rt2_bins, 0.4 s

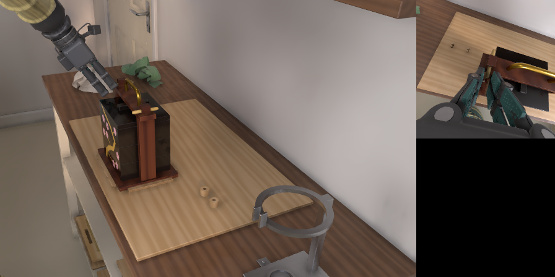R 537 120 1079, 52 12 -85, 22 -98 0, 18. Base. Camera 524 -967 1517, 23 84 -49, 97 -25 4

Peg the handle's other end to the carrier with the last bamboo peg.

0 92 120 147 128 128 128 119 128 128 128
